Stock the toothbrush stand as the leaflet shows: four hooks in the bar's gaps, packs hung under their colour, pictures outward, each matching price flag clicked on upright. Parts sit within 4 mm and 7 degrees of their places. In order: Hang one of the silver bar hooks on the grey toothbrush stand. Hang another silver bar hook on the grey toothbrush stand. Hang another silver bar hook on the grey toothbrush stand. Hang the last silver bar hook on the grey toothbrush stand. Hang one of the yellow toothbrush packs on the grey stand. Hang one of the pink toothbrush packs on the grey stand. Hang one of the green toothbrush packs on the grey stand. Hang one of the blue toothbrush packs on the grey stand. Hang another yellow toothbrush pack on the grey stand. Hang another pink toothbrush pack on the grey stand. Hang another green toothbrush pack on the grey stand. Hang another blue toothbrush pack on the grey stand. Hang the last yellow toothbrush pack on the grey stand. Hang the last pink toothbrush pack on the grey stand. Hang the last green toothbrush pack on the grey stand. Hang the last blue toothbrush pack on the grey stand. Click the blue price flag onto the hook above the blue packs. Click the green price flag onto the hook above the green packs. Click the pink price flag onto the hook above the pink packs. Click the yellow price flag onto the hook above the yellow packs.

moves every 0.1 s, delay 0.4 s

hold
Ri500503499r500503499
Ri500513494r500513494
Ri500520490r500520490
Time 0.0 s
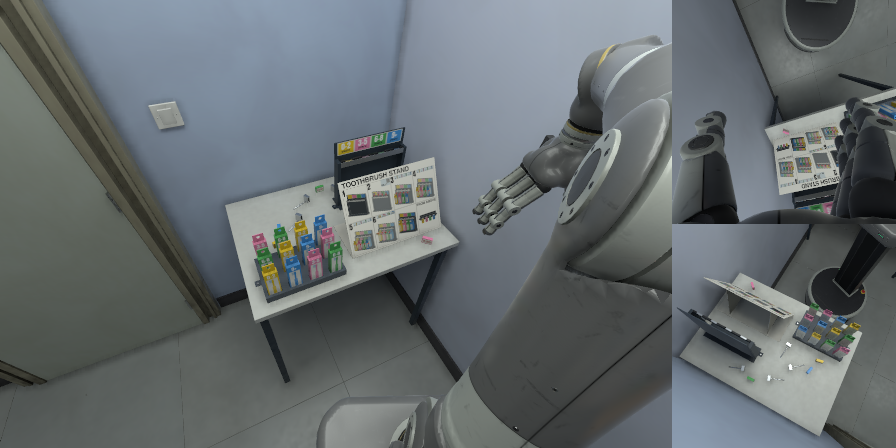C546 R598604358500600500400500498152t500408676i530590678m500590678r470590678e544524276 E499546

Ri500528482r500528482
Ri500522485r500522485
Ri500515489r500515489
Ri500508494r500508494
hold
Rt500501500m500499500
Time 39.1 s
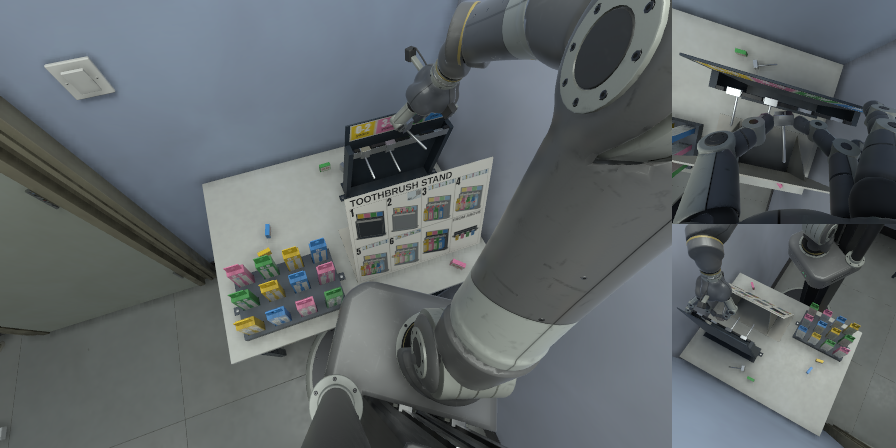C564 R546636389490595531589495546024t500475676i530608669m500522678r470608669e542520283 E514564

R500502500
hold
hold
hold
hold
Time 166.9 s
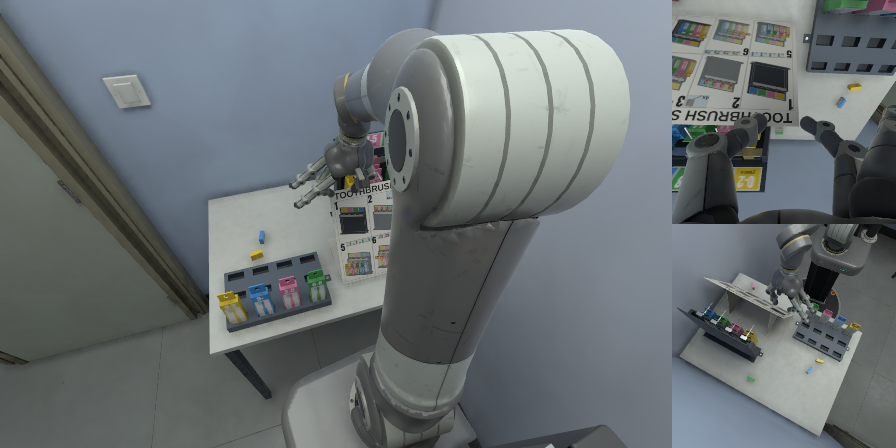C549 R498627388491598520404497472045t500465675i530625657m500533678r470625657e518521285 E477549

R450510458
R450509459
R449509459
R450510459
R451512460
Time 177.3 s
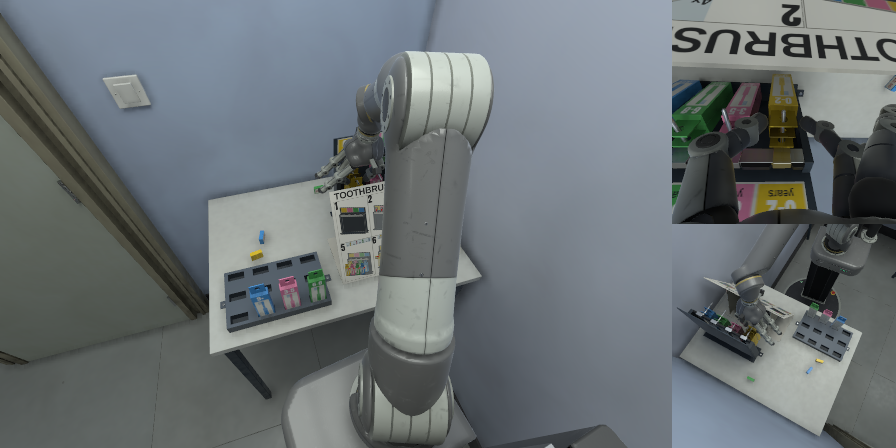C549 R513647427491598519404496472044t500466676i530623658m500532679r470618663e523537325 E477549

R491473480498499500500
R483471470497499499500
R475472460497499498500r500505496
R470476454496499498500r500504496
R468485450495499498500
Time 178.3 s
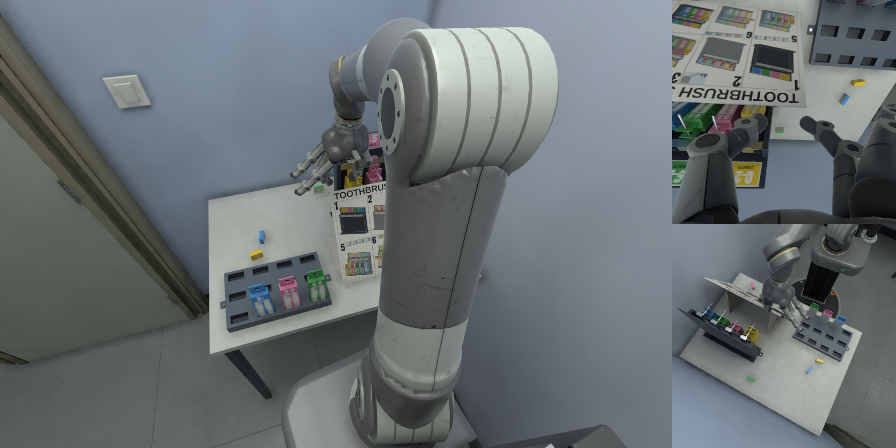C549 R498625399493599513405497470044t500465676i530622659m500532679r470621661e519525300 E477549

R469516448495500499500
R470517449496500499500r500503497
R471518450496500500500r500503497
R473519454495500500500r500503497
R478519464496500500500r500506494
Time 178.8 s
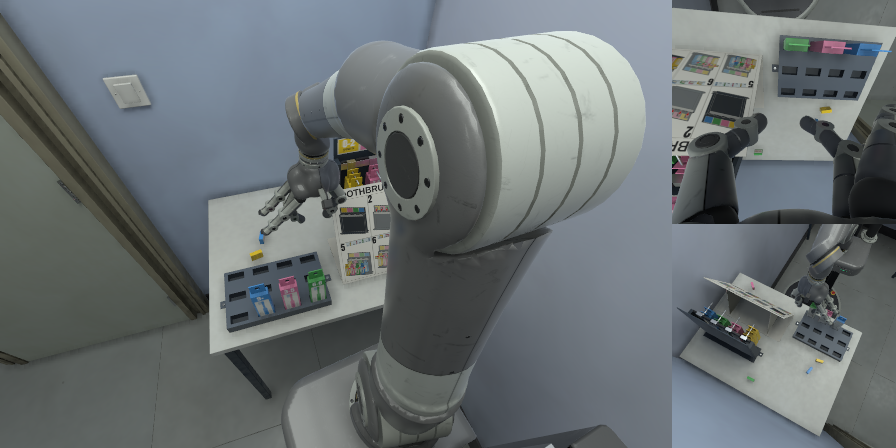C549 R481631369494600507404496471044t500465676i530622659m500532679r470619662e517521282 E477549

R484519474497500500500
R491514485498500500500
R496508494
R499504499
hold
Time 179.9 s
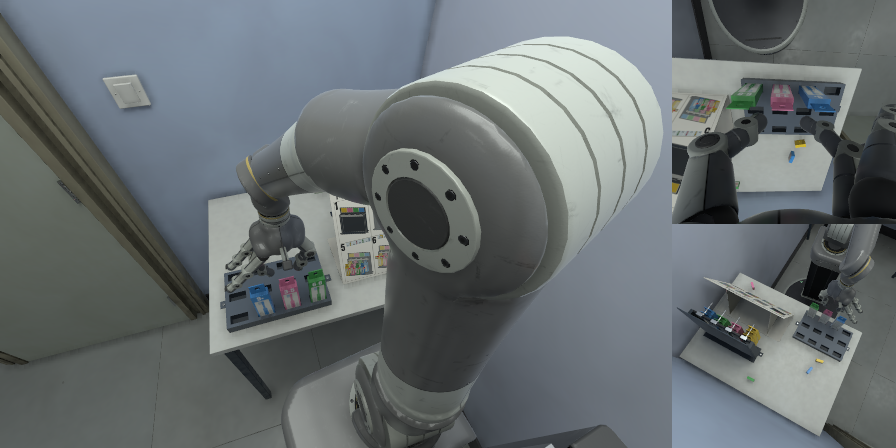C549 R465645342496600499404495471044t500465676i530622659m500532679r470619662e516521277 E477549

R500519500
R501516499
R501513499
R500508500
hold
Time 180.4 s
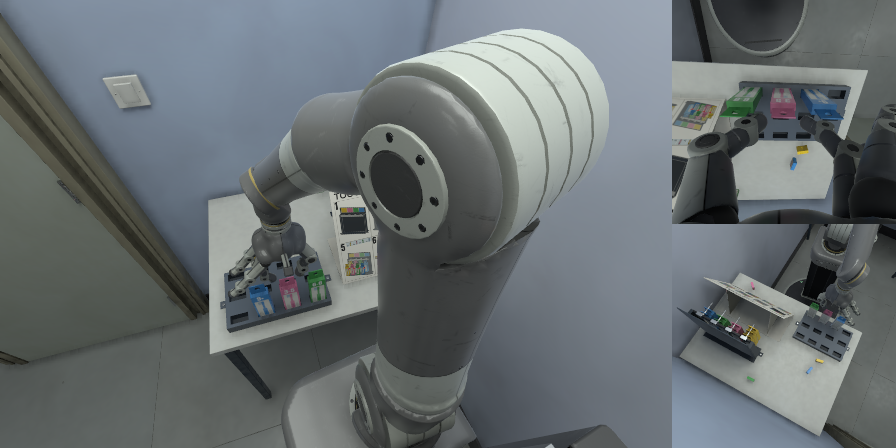C549 R465653342497600497404496472044t500465676i530623659m500532679r470619662e514521282 E477549

hold
hold
R500500500
hold
hold
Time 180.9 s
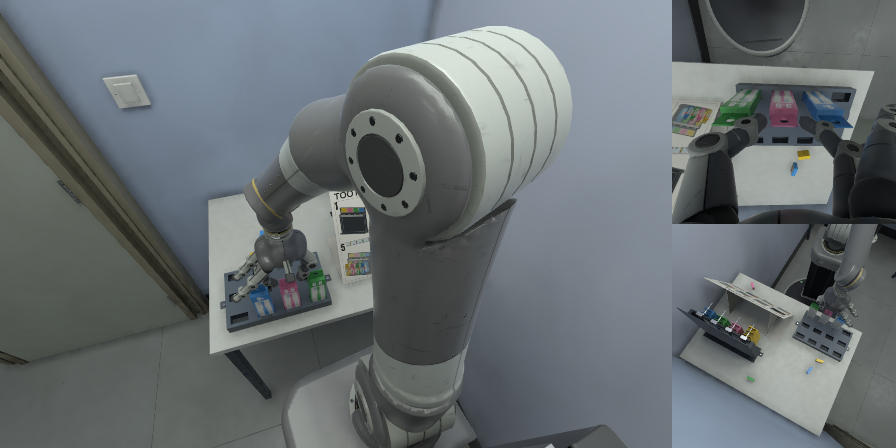C549 R465658342497600498404496472044t500465676i530623659m500532679r470619662e512522286 E477549

Rt500505500i500502498m500494499
hold
Rt500505500m500494500
Rt500502500m500499500
Rt500503499i500501499m500495499r500505496
Ri500498501r500501499
Rt500504499i500497503m500494498r500499501
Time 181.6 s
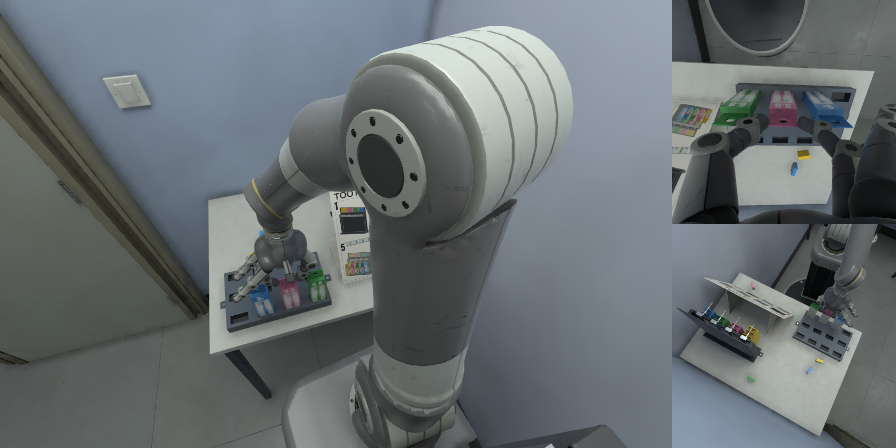C549 R465658342496600498404496472037t500468676i530622660m500528678r470619662e513522286 E477549

Ri500497502r500497502
Ri500499501r500498502
Ri500499501
Ri500496503r500496503
R500495500i500498501r500497502
R500485500
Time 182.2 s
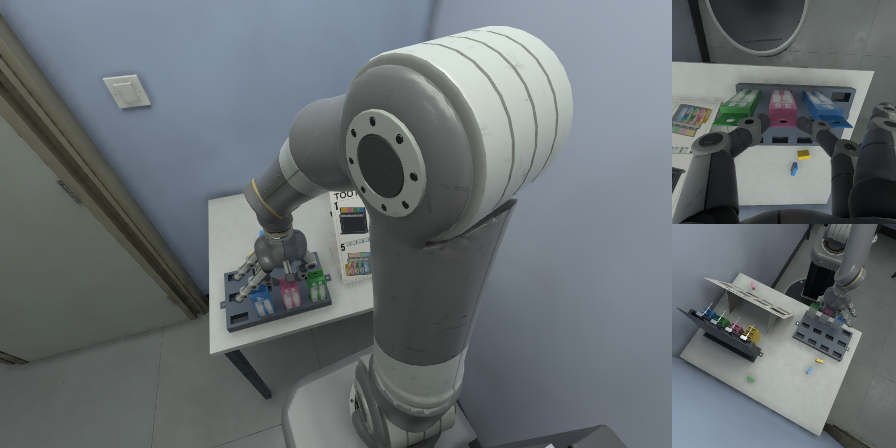C549 R465658342496600498404496472034t500469676i530617664m500527678r470617663e513522286 E477549

R500476500i500499501r500498501
R500471500i500496503r500497502
R499471506501500501500
R498472517502500503500i500500499r500496502
R499472531502499502500i500501499
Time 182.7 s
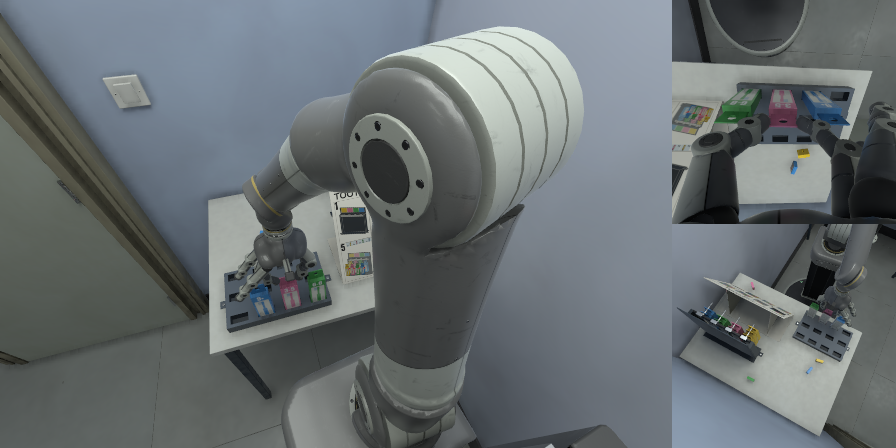C549 R465655342496600498404496472034t500469676i530614666m500527678r470613666e513522284 E477549

R503471545500498500500i500499500
R508472555498497498500i500496502
R513473559498497497500
R517473559499497498500
R518473559500497499500
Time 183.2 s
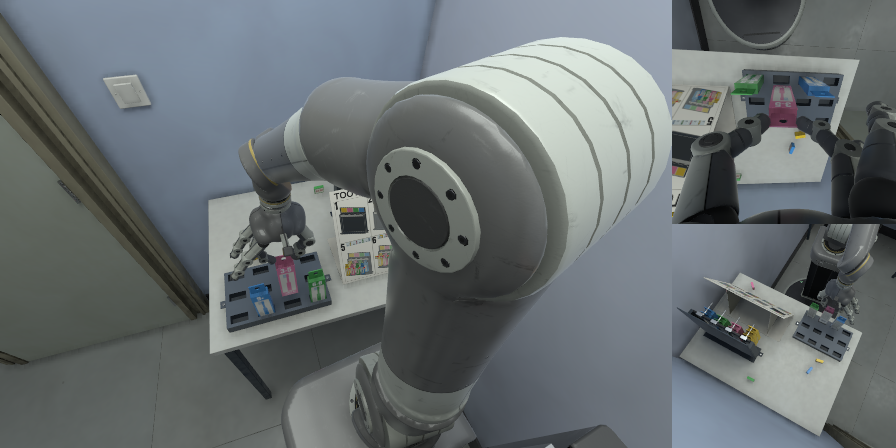C549 R464639350493600501404494471034t500469676i530612667m500527678r470608669e516521277 E477549

R520474559501498500500
R521474558501498501500
R526474553502498502500
R534474548
R543475539501500499500
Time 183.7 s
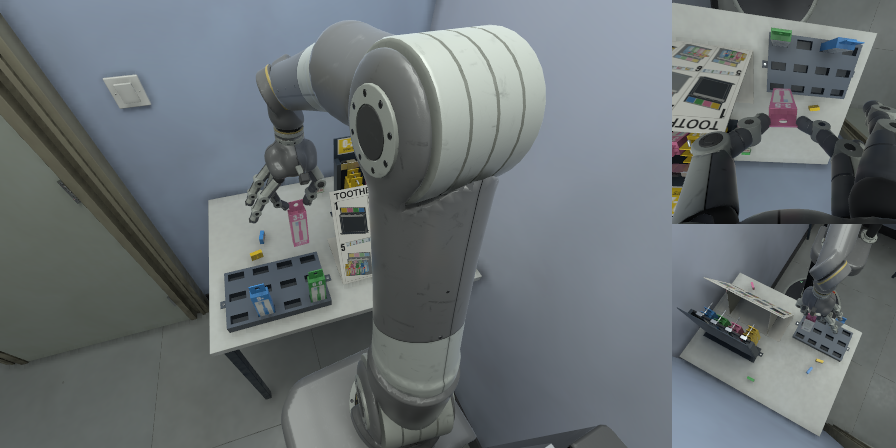C549 R472623381496600498406496466034t500469676i530608669m500527678r470608669e513524297 E477549

R551475531499501498500
R555478525498502497500
R557483523498503497500
R552493520498504495500
R543506516497504494500
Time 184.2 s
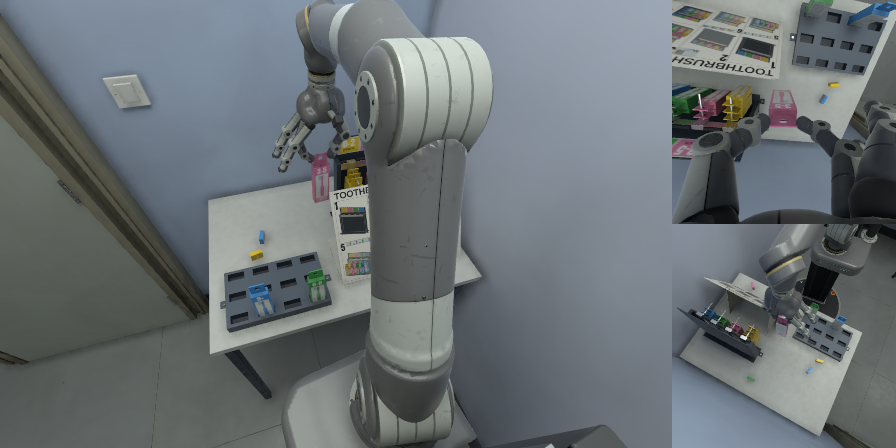C549 R489608408495600499407495463034t500469676i530608669m500527678r470608669e515530313 E477549

R531522511496505495500
R523539507494507497500
R519552501494509500500
R516561497498512503500
R515561497502510503500
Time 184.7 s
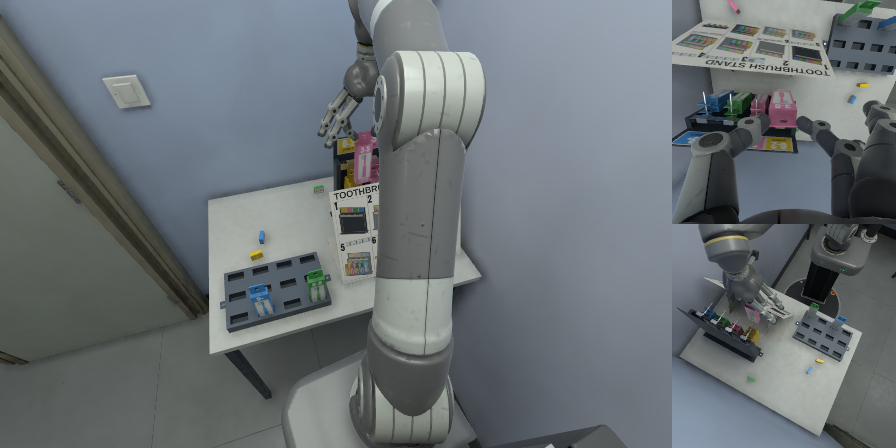C549 R517602420501600494405499469034t500469676i530608669m500527678r470608669e521537325 E477549

R516557501504505502500
R514546508506498502500
R512530512508489502500
R509514509508487502500
R504505505506492502500
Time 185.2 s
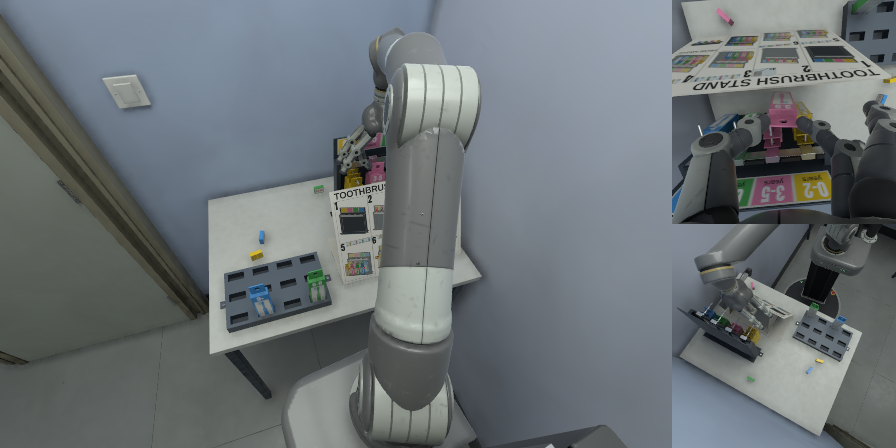C549 R528630421499599488401497485034t500469676i530608669m500527678r470608669e525543333 E477549

R501501503503496501500
hold
hold
R500499500
hold
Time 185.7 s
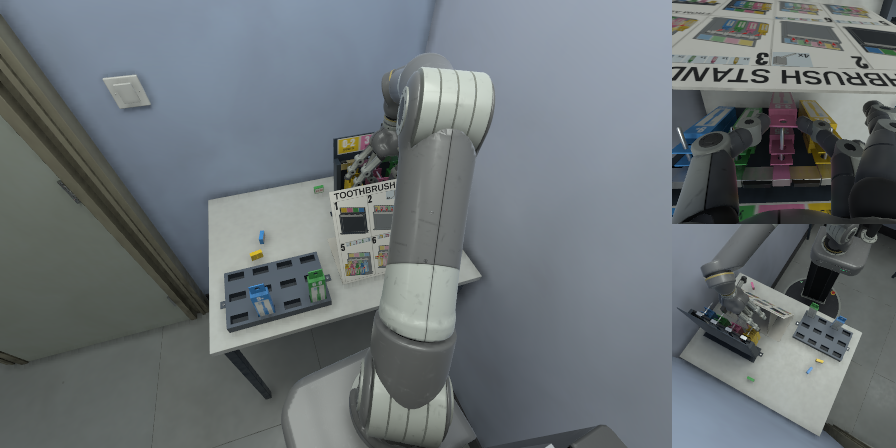C549 R534646425496600498404495473034t500469676i530608669m500527678r470608669e530544334 E477549

hold
hold
R498499505500501499500t500503499i500501500m500496499
R496499511500502499500i500502499r500502499
R494501514t500502500i500503499r500503498
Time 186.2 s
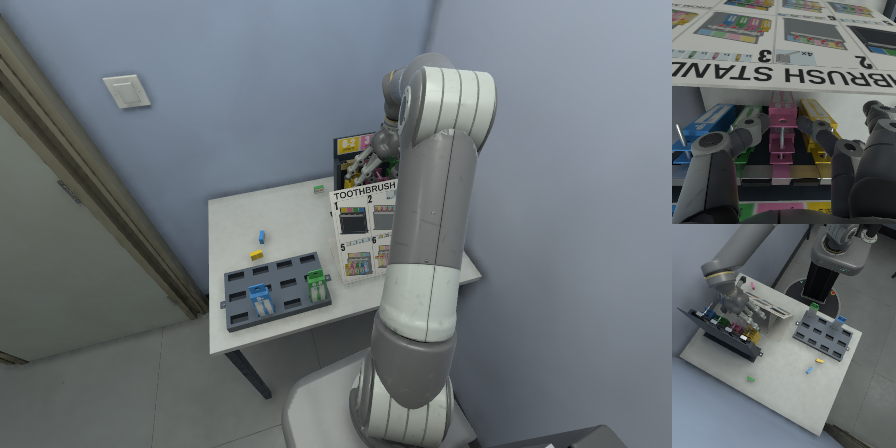C549 R534646426496600498404495471034t500469676i530608669m500527678r470608669e530544334 E477549

R496501514i500503498m500497500r500504498
R498502510i500503498r500504498
R499503506i500503498r500503498
R499503502i500503498m500497499r500502498
hold
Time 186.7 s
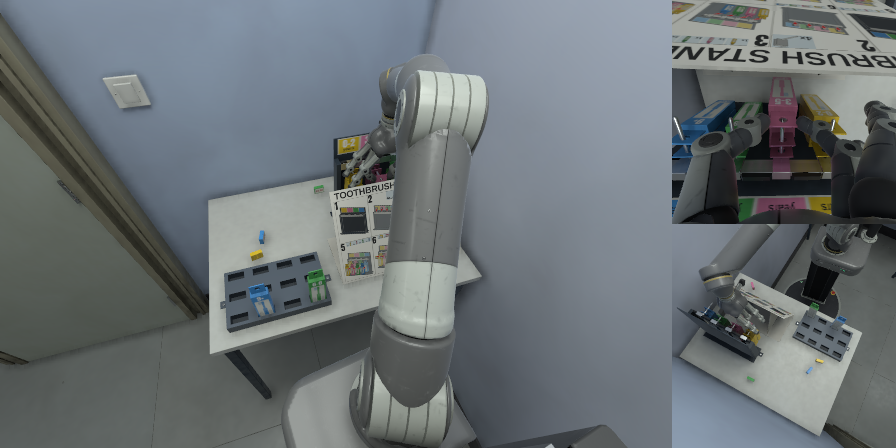C549 R532646430496600498404496473034t500469676i530610668m500527678r470609668e529547337 E477549

Ri500502499r500502498
Rr500502499
Ri500501499
Ri500503497
hold
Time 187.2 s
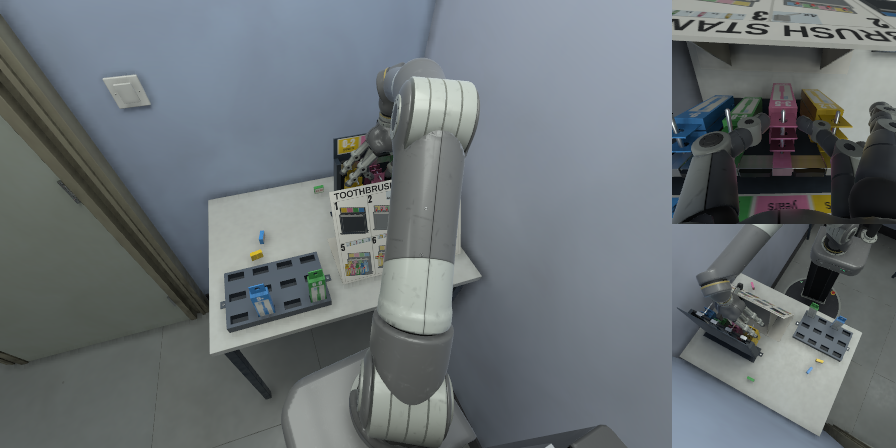C549 R532647433497600498404496473035t500469676i530614666m500527678r470614665e529549339 E477549

hold
hold
hold
Rt500502499i500505496
Rt500501500i500503498m500499500
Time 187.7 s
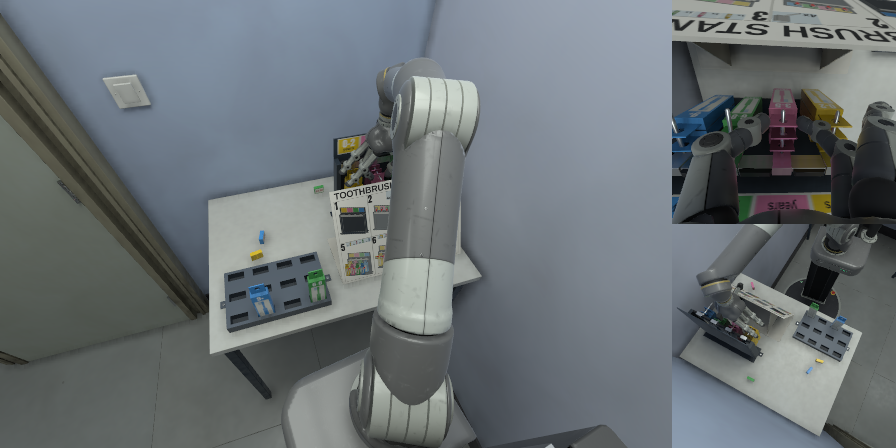C549 R532647433497600498404496473035t500469676i530613666m500527678r470616664e529549339 E477549

Rt500499500i500501500m500501500
Rt500498500m500502500
Rt500497500i500499501m500503500
Rt500496500m500504500
Rt500497500i500502498r500502498
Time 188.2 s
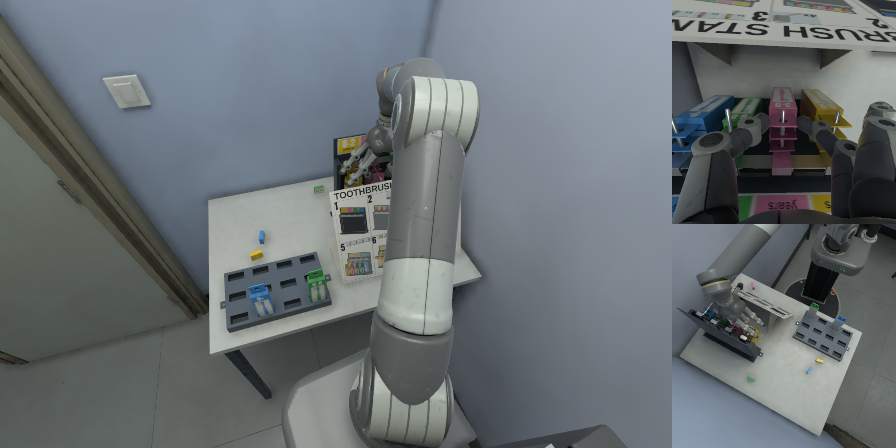C549 R532647433497600498404496473035t500469676i530614666m500527678r470616664e529549339 E477549

Ri500506495r500506496
Ri500509493r500507494
Ri500508493r500506495
Ri500505495r500504496
Ri500503497
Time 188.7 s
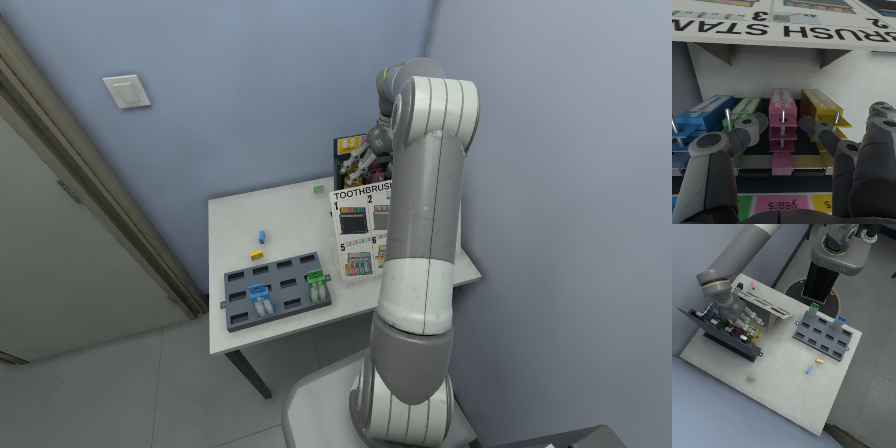C549 R532647433497600498404496473043t500465676i530614666m500532678r470616664e529549339 E477549

Rt500501500
Rr500501499
hold
hold
hold
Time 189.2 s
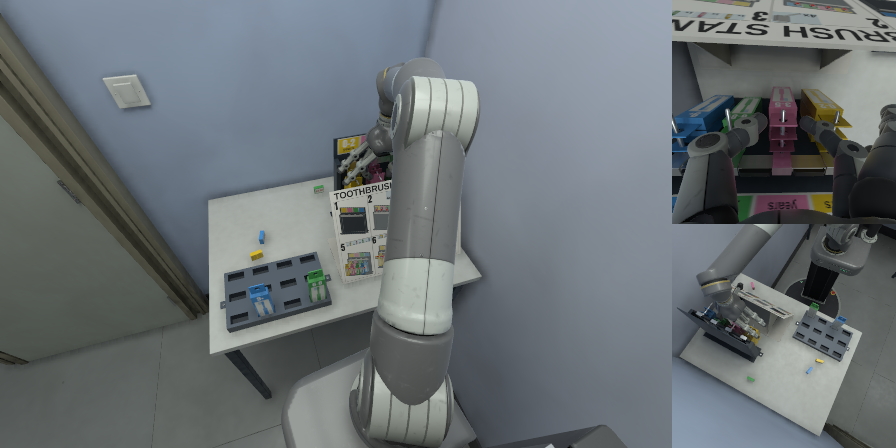C549 R532647433497600498404496473045t500465676i530623658m500532678r470623658e529549339 E477549

hold
R501492498t500499500
R501483495
R500477493
R498476489
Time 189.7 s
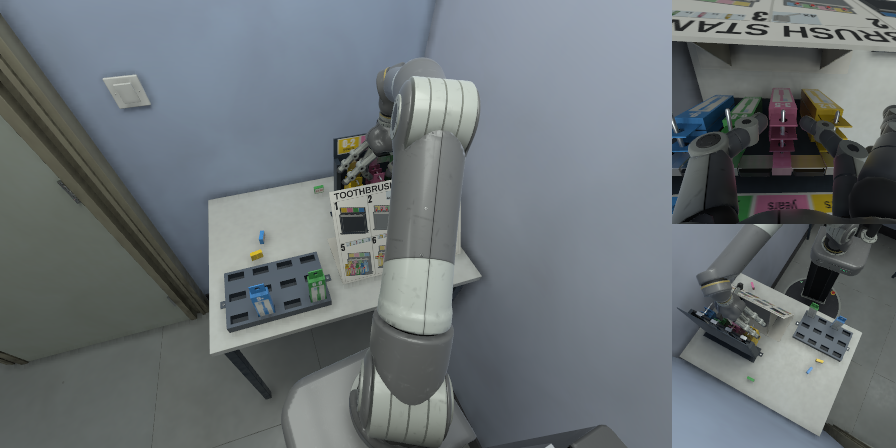C549 R532647433497600498404496473044t500465676i530624657m500532678r470624657e529549339 E477549

R491473480499500499500
R482471469498499499500
R474472460498499499500
R470477453498499498500
R468486449497499499500
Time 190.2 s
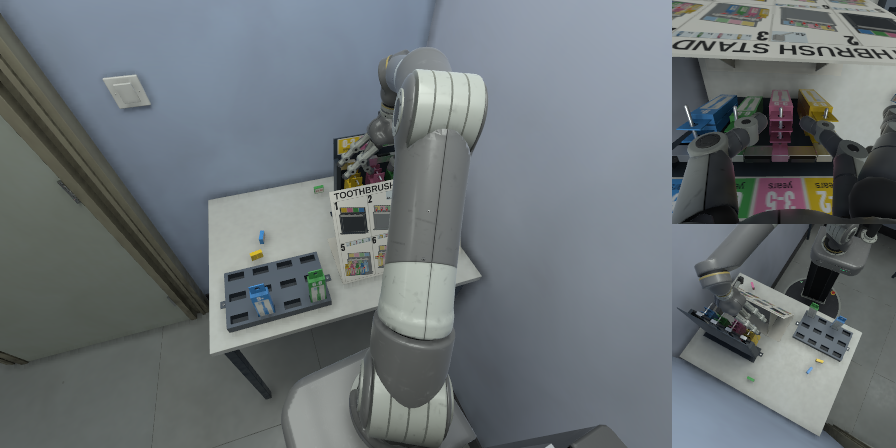C549 R531638430497600499404496473044t500465676i530624657m500532678r470624657e529545335 E477549

R467496447497500500500
R468505447497500500500
R468510447497500500500
R469513447497500500500
R469515448497500500500
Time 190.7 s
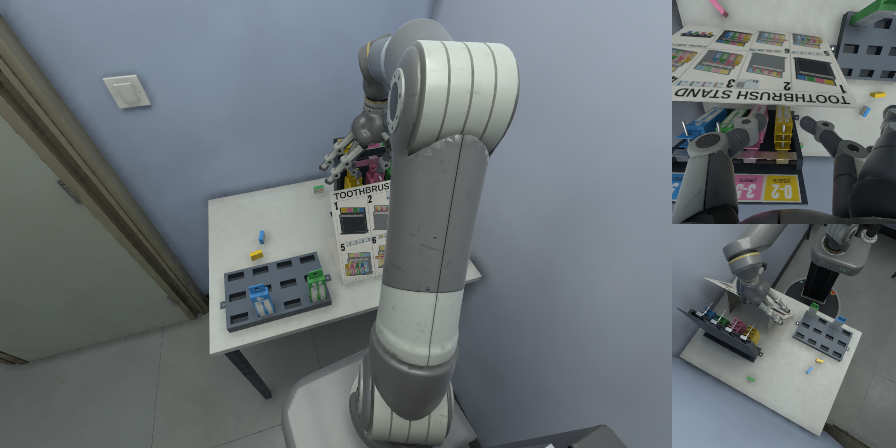C549 R518625407499600496404498471045t500465676i530624657m500532678r470624657e523531314 E477549

R469516448497500500500
R470517448497500500500
R471518450497500500500
R473519454497500500500
R479519464
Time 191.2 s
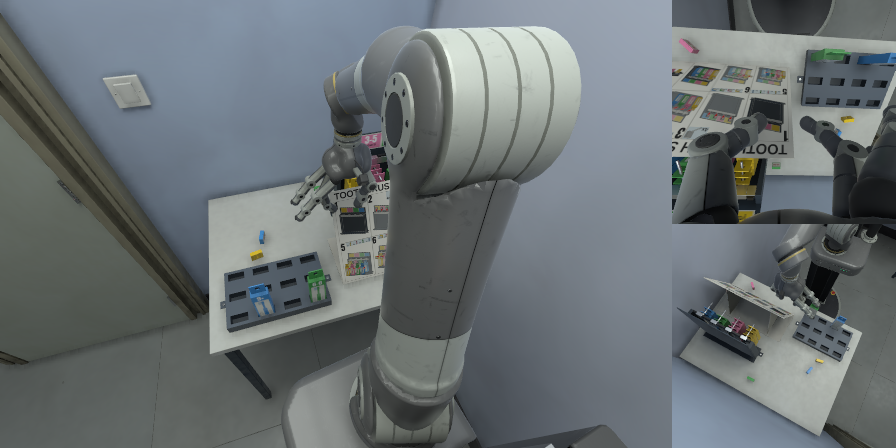C549 R500631378499600493404497472045t500465676i530624657m500532678r470624657e519523294 E477549

R484518474498500501500
R491514486
R496509495
R499504498499500500500
R500501499
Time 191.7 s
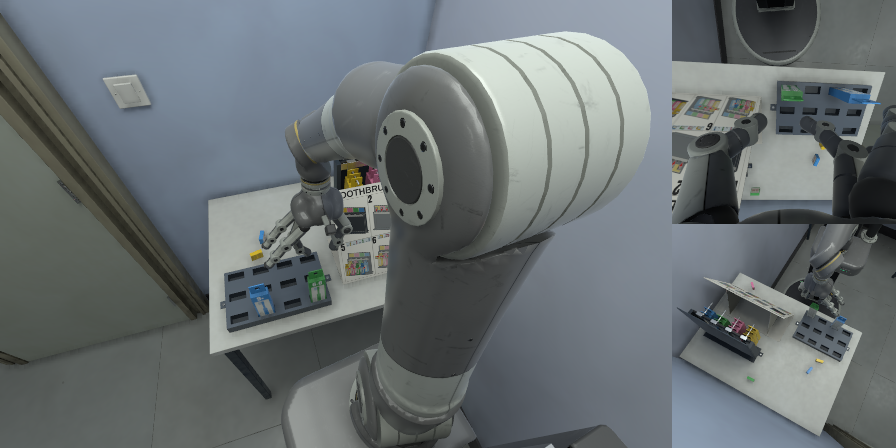C549 R486641352500599489404497472045t500465676i530624657m500532678r470624657e517521281 E477549

hold
hold
hold
R501509500500499501500
R501518500499499501500
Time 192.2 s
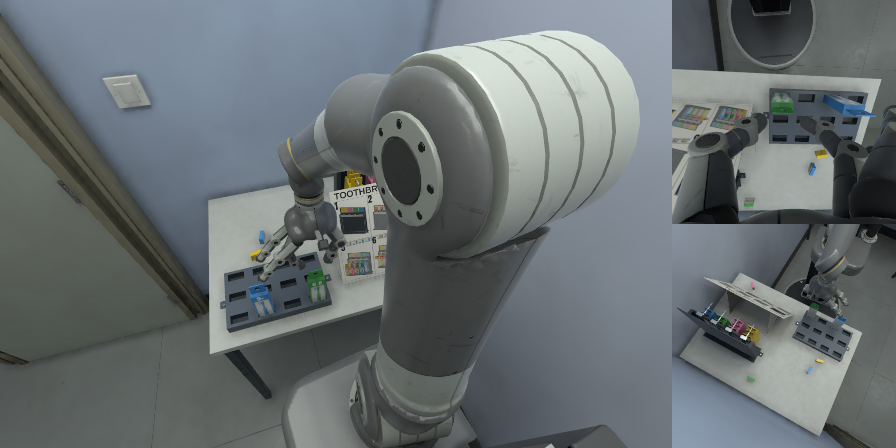C549 R483645348500599487404497472045t500465676i530624657m500532678r470624657e516521282 E477549

R501521501499499500500
R500519501499499500500
R500516499
R500514499
R500508500
R500503500
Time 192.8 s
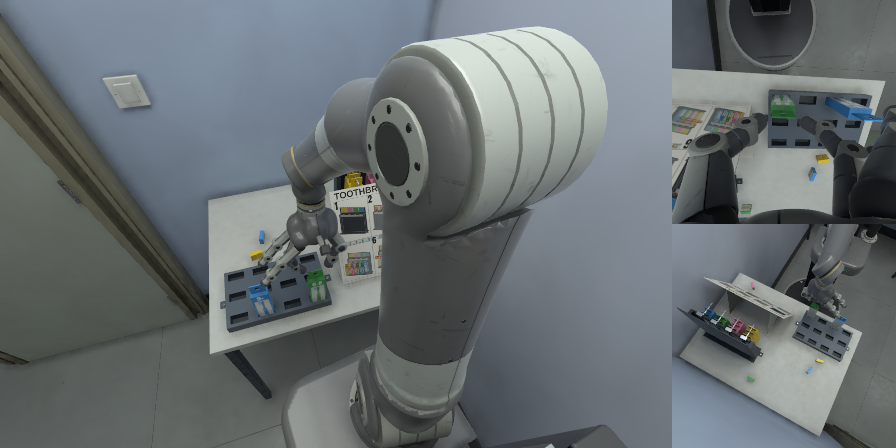C549 R483652348500599486404496471045t500465676i530624657m500532678r470624657e516522287 E477549

hold
hold
hold
Rt500506500m500494500
hold
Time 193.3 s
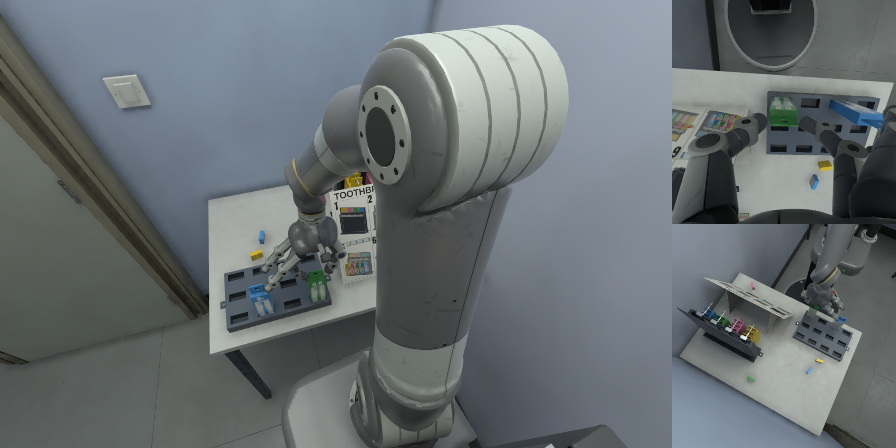C549 R483658348500599486405495471045t500465676i530624657m500532678r470624657e515523292 E477549

Rm500494500
Rt500502499m500497499
Rt500503499i500496504m500494498r500498502
Ri500494505r500496504
Rt500504499i500493506m500494498r500495505
Ri500492506r500493506
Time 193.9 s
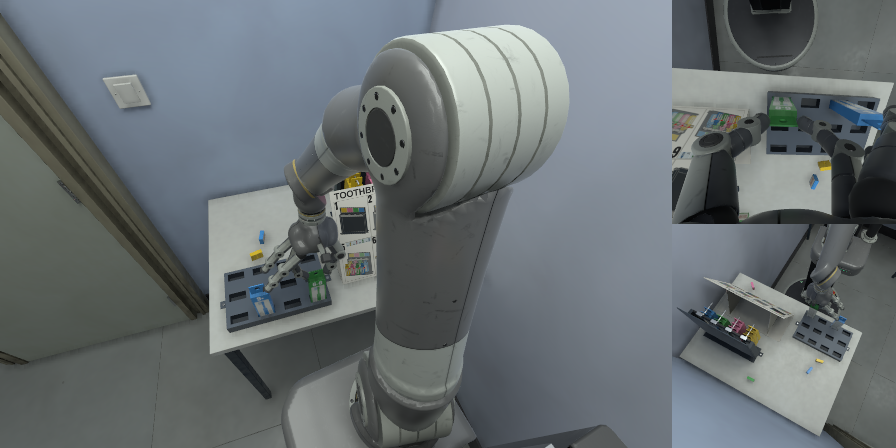C549 R483658348499599486405495471036t500469676i530624657m500528679r470624657e515523292 E477549

Ri500492506m500495499r500492506
Ri500492506r500493506
Ri500493504r500493505
R500495500
R500486500r500499501
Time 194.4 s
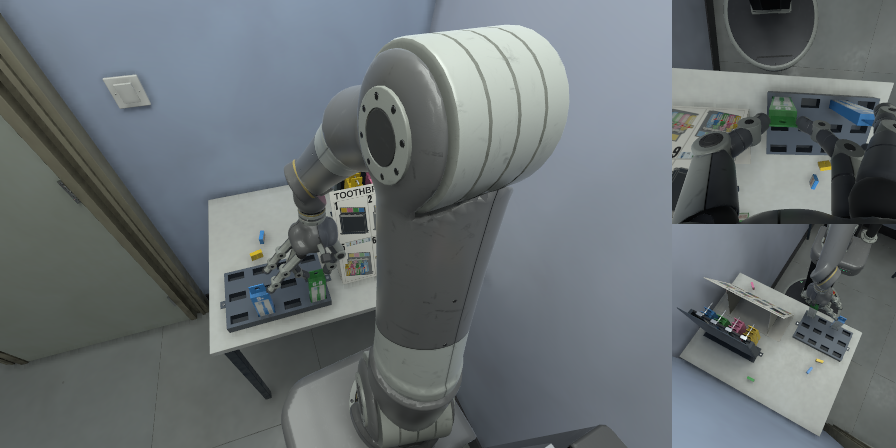C549 R483658348499599486405495471034t500469676i530616664m500527678r470618662e515523292 E477549

R500477500r500499501
R500472500
R500471506i500500501r500502498
R498472515500500500500
R496474530r500502498
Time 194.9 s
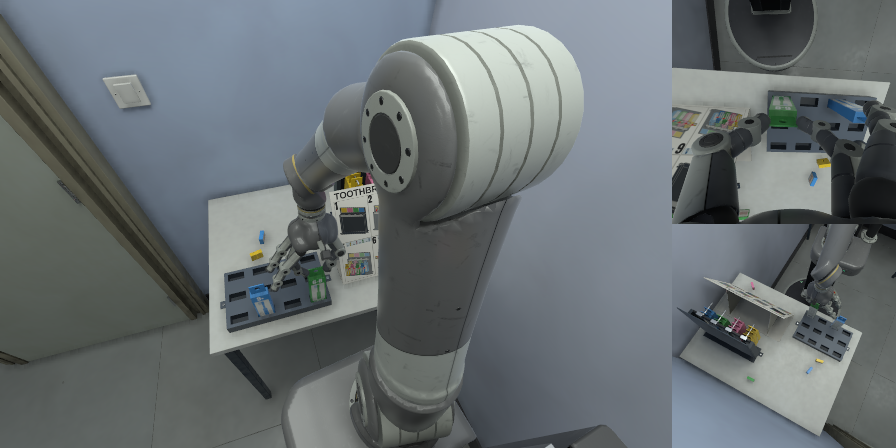C549 R483654348499599486405495470034t500469676i530608669m500527678r470612668e515522289 E477549

R494477546r500497501
R493480557r500495503
R493482562
R494483563501500500500
R496485564
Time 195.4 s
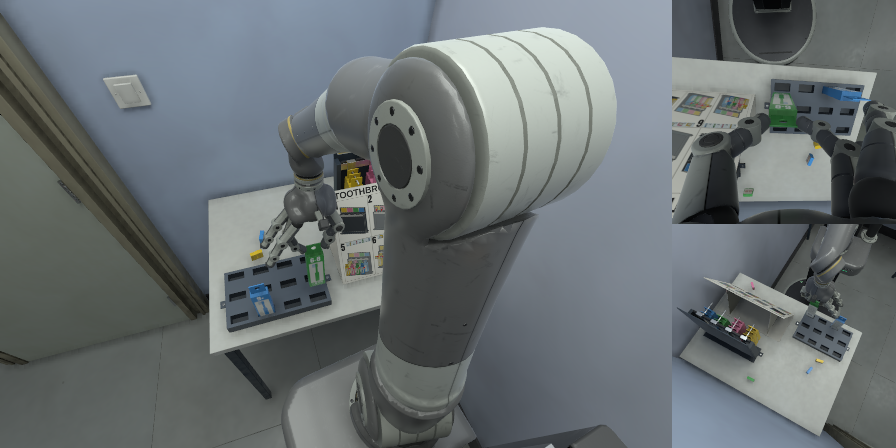C549 R482638358499599487405495470034t500469676i530608670m500527678r470613666e516522286 E477549

R503488560502501501500
R512493553
R526496542502503501500
R541499533501505501500
R553501525500505500500
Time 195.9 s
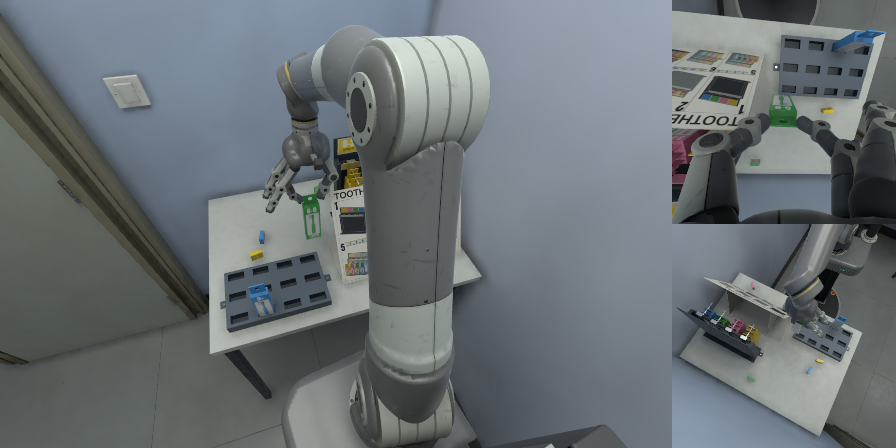C549 R479628391499599486405495470034t500469676i530608670m500527678r470608669e513529310 E477549

R561502519500505498500
R563505517499504497500
R563508517497503496500
R561514519495503497500
R560520521493505499500
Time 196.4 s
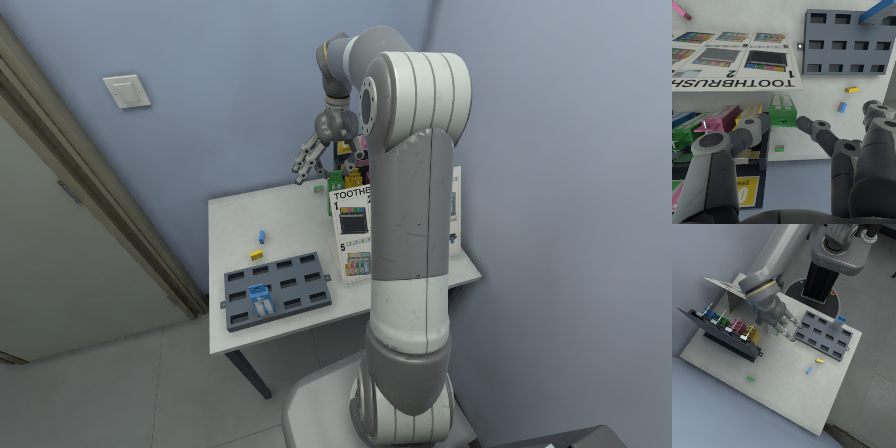C549 R499627411497599487403494477034t500469676i530608670m500527678r470608669e517537324 E477549

R557524521494505500500
R553527521499503500500
R543525519504498500500
R531520517507491501500
R518514514508489501500
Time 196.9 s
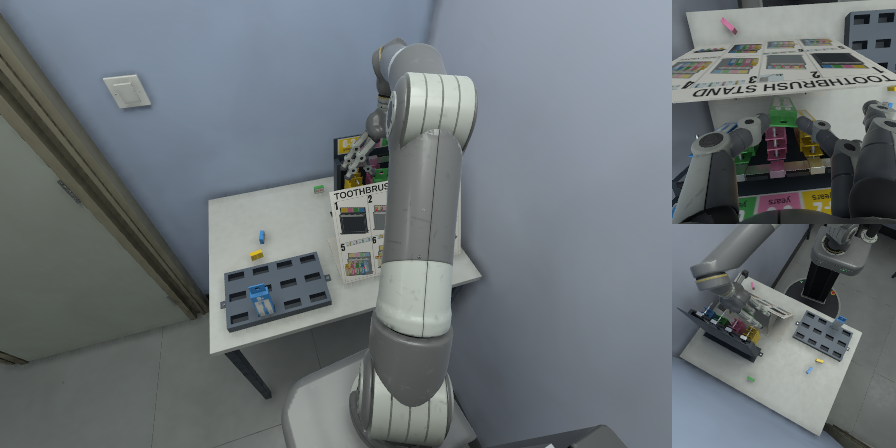C549 R534634421500598478401496485034t500469676i530608670m500527678r470608669e527547337 E477549

R507507509506492501500
R501502504504496501500
hold
hold
R500499501
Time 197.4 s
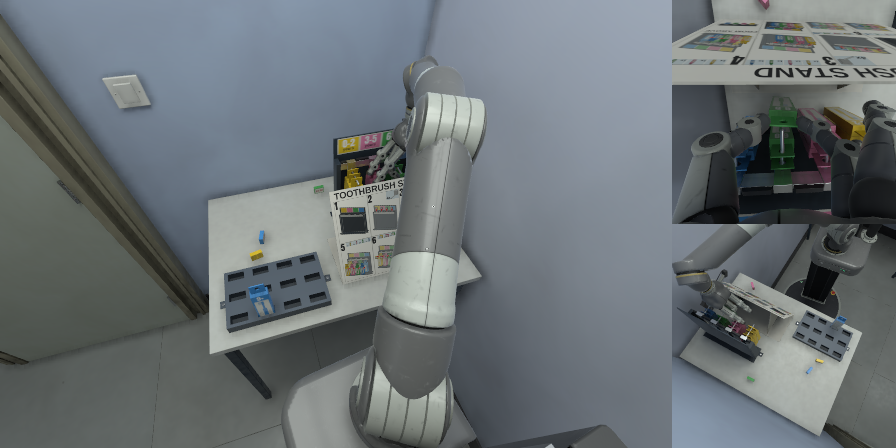C549 R552645431499599485403495475034t500469676i530608670m500527678r470608669e537557345 E477549

hold
hold
hold
R498500504500497500500i500501499
R497501510500495500500i500502498m500496499r500502499
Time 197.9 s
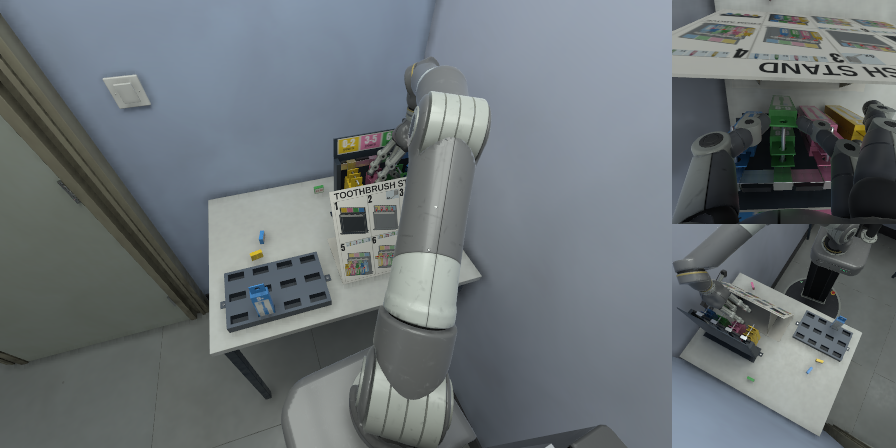C549 R552645432499599488404495473034t500469676i530608670m500527678r470608669e538557345 E477549

R495502514t500503499i500503498r500503498
R495501514i500504497m500497499r500504498
R497502511501500500500i500504498r500504498
R498503506i500503498r500503498
R499503502t500502500i500503498r500502498
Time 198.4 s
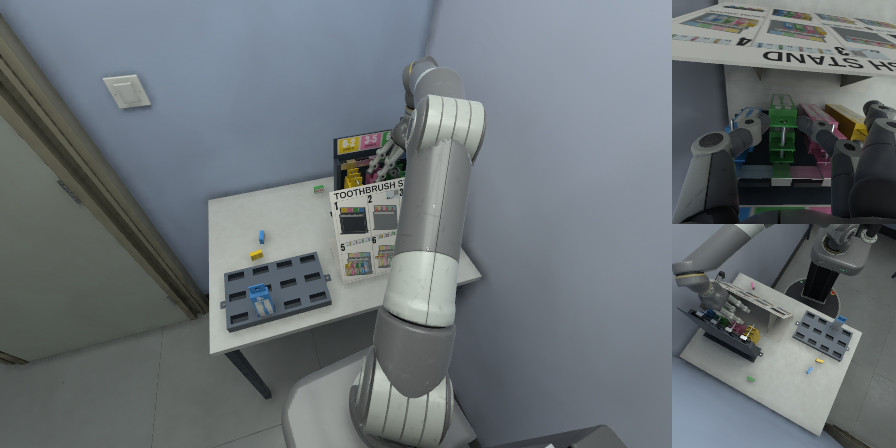C549 R551646435499599487405495469034t500469676i530609669m500527678r470609669e537559347 E477549

Rr500503497
Rr500502498
Ri500501499
Ri500501499
Rr500501500
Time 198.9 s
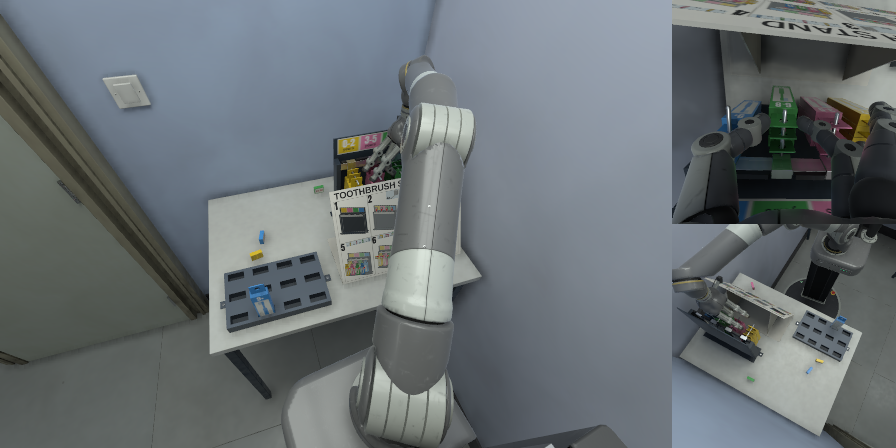C549 R550647439499599488405495469035t500470676i530614666m500527678r470613666e537564350 E477549

Ri500501499
hold
hold
Rr500501499
Rr500502498
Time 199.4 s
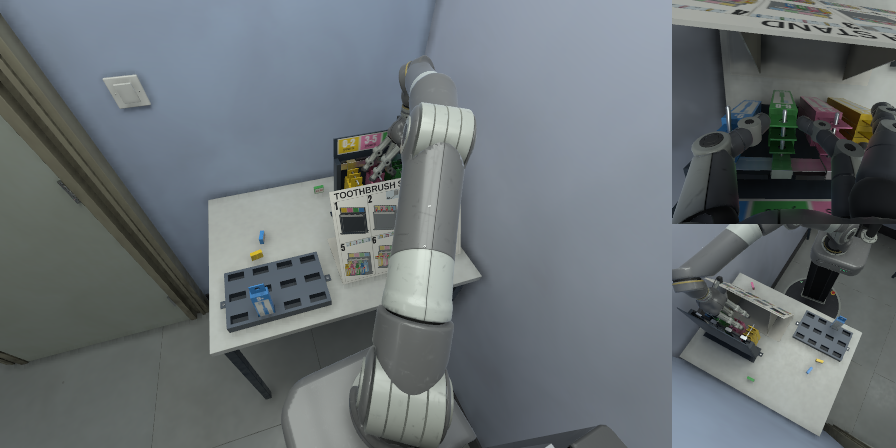C549 R550647439499599488405495469035t500469676i530615664m500527678r470616664e537564350 E477549

Rt500501500m500499500r500501499
Rt500499500m500501500r500500501
Rt500498500m500502500
Rt500497500m500503500
Rt500496500m500503500
